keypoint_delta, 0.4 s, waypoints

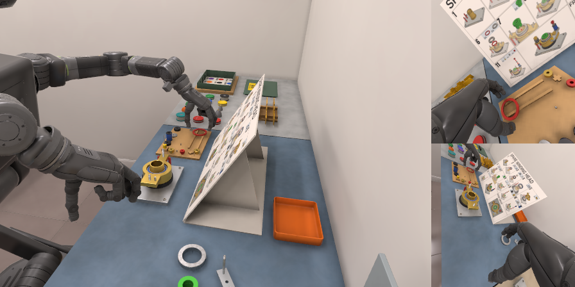R -192 370 414, 0 100 0, 82 0 57, 87, tips 15 -4 124, 24 98 126, 6 98 126, -10 40 66, -21 39 60. L -43 488 980, 0 100 0, -98 0 18, 64, tips 15 -7 125, 23 -87 125, 6 -87 125, -10 -40 66, -21 -39 60. Base. Camera 533, 2 50 87, 100 -3 0

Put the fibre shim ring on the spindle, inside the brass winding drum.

R500500500t500499500m500500500r500500500l500501499 L499520499496499501505499499t500500500i500501500m500500500r499500500l500500500
